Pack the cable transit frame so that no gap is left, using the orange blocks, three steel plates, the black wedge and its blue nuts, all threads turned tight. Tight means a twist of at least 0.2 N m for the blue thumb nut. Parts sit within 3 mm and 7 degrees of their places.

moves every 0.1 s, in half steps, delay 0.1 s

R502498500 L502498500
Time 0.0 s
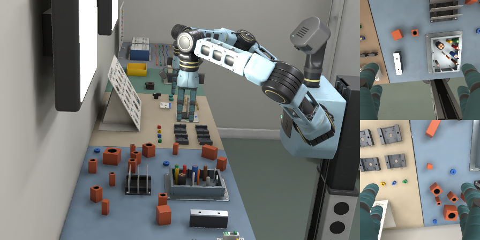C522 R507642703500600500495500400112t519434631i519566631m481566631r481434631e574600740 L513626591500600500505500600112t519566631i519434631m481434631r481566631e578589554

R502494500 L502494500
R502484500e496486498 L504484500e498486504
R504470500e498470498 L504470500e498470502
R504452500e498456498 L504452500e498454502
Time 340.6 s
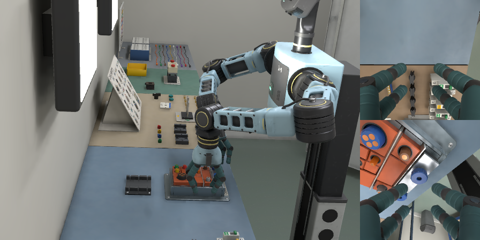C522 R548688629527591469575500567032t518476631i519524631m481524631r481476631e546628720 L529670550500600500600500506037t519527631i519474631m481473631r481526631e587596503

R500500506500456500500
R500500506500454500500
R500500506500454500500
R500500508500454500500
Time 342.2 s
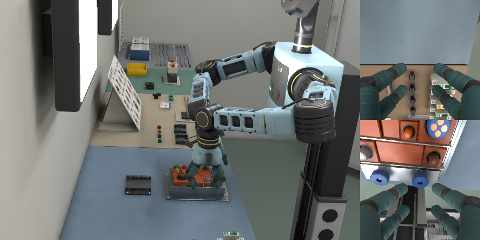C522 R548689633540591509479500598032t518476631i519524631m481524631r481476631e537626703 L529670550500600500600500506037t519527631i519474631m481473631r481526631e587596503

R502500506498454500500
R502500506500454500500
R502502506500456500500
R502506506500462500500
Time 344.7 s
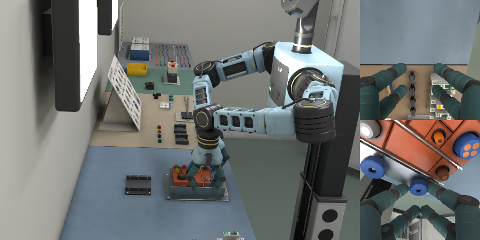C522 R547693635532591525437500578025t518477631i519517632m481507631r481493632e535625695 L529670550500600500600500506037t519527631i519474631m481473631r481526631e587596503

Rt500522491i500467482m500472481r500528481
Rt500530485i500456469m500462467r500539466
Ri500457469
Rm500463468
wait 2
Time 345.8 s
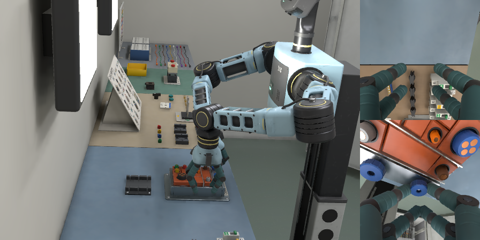C522 R548693634534591523445499583017t518482629i519515631m481505630r481496630e536626696 L529670550500600500600500506037t519527631i519474631m481473631r481526631e587596503

R506498494498548500500
R506498494498544500500
R504498500500494500500
hold
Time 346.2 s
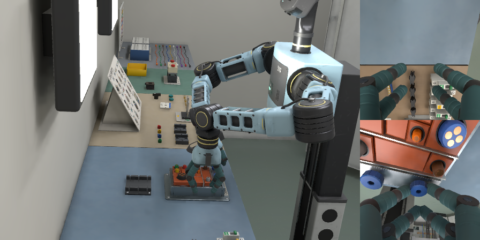C522 R548693633538592513469500595018t517481630i519515631m481505630r481496630e537627700 L529670550500600500600500506037t519527631i519474631m481473631r481526631e587596503

hold
hold
hold
R506498498498518500500
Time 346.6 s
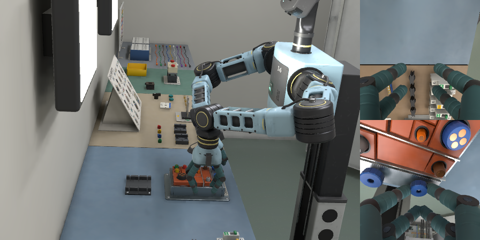C522 R548693634537591517459499591017t517482630i519515631m481505630r481496630e536627699 L529670550500600500600500506037t519527631i519474631m481473631r481526631e587596503

R508498497498530500500
R508498497498530500500
hold
hold
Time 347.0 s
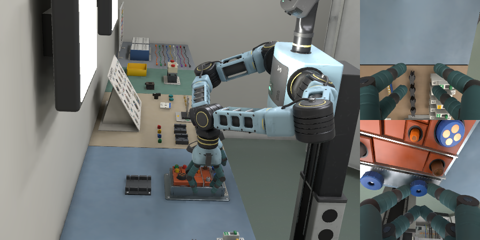C522 R548693633538592512471500596018t517481630i519515631m481505630r481496630e537627701 L529670550500600500600500506037t519527631i519474631m481473631r481526631e587596503

hold
Rt502527486i499457468
Ri499457468
R504498500500500500500i499457468
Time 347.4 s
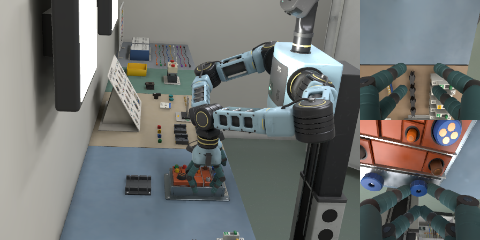C522 R548693633538592512472500596018t517481630i519515631m481505630r481496630e537627701 L529670550500600500600500506037t519527631i519474631m481473631r481526631e587596503

Ri499457468
Ri498457468
Ri498457468
R502498500500500500500i498457468
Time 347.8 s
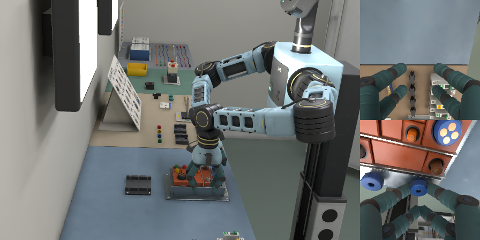C522 R548693633538592512471499596018t518481630i519515631m481505630r481496630e537627701 L529670550500600500600500506037t519527631i519474631m481473631r481526631e587596503

Ri498457468
Rm500464468
Rm500465468r500536467
R502500500500500500500r500535467
Rm500466468
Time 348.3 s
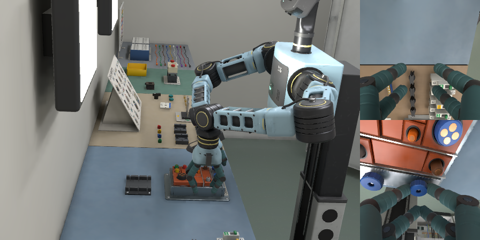C522 R548693633538592513470499595017t518481630i519515631m481505630r481496630e537627701 L529670550500600500600500506037t519527631i519474631m481473631r481526631e587596503

Rm500467469r500534468
Rr500533468
Rt501522490i500463477m500474478r500526477
Rt500509497i500484494m500492494r500508494
Rt500499500i500501500m500507501r500493501
Rt500497500i500503500m500510502r500490502
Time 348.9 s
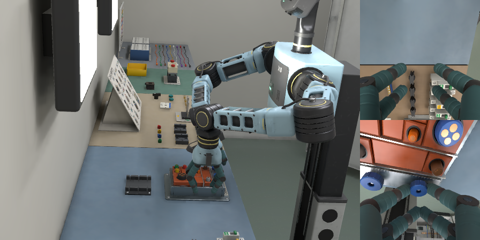C522 R548693633538592513469499595018t518481630i519515631m481505627r481495628e537627700 L529670550500600500600500506037t519527631i519474631m481473631r481526631e587596503

Rt500495500i500504500m500511502r500489502
Rt501493501i500506500m500516502r500483502
Rt501495501i500506500m500513502
Rt501500501r500490501
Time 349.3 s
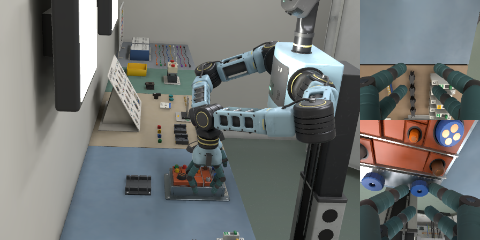C522 R548693633538592513470499595027t518476630i519520631m481516629r481484630e537627700 L529670550500600500600500506037t519527631i519474631m481473631r481526631e587596503

R502496504t500504500i500504500m500504501r500496501
R504482504498506500500t500504499i500493498m500495499r500505499
R504464504t500507498i500486496m500487496r500513496
R495448518496506504500t500503498i500489497m500491497r500509497
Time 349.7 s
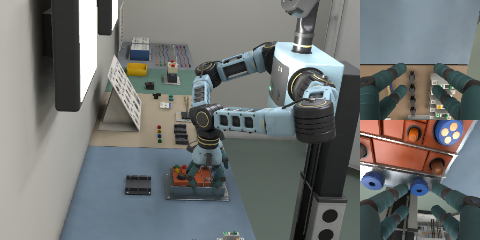C522 R548692633538592512471499596031t518477631i519524631m481524631r481476631e537627701 L529670550500600500600500506037t519527631i519474631m481473631r481526631e587596503

R484440537495502510500t500497500i500502500m500502500r500498500
R466442568493500520500t500492502i500513503m500512503r500488503
R452448593492500528500i500514503m500513503
R443452611490500531500
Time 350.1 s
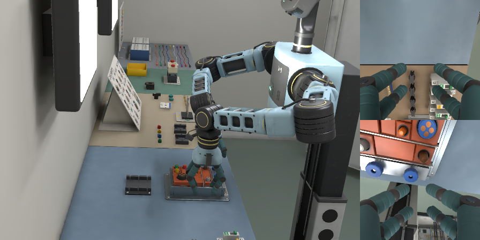C522 R546683638534594509473501596026t518477630i519518629m481520629r481480629e537622709 L529670550500600501600500506037t519527631i519474631m481473631r481526631e587596503

R441454617490500533500m500503500
R441456617492500534500m500501500
R443458611492500532500
R452466591494498528500
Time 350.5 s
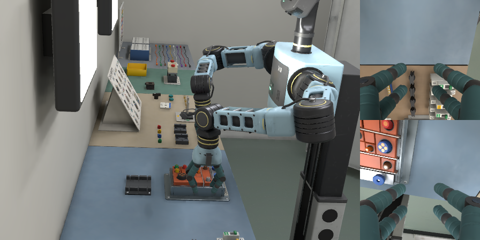C522 R535676657515599502473502596039t518473631i519527631m481528631r481472631e546614729 L529670550500600500600500506037t519527631i519474631m481473631r481526631e587596503

R466474570495498520500
R479484541497500512500
R491492519500500506500
hold
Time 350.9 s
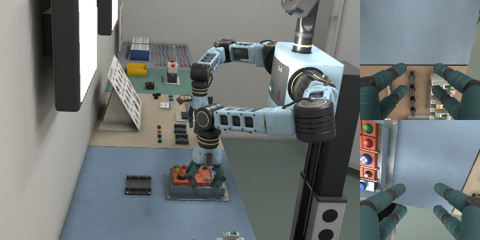C522 R527671670502600498472502596039t518473631i519528631m481528631r481472631e557609741 L529670550500600500600500506037t519527631i519474631m481473631r481526631e587596503

hold
R502500500
hold
hold
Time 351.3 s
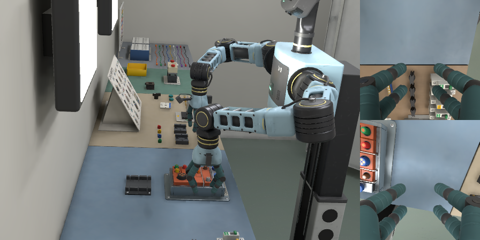C522 R527671670501600499472501596039t518473631i519528631m481528631r481472631e557609741 L529670550500600500600500506037t519527631i519474631m481473631r481526631e587596503

hold
hold
hold
hold
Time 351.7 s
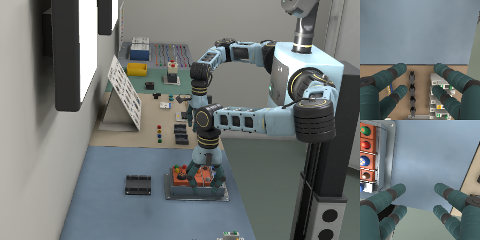C522 R527671670501600499472501596039t518473631i519528631m481528631r481472631e557609741 L529670550500600500600500506037t519527631i519474631m481473631r481526631e587596503

hold
hold
hold
hold
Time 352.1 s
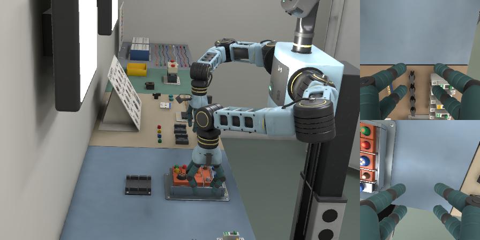C522 R527671670501600499472501596039t518473631i519528631m481528631r481472631e557609741 L529670550500600500600500506037t519527631i519474631m481473631r481526631e587596503

done
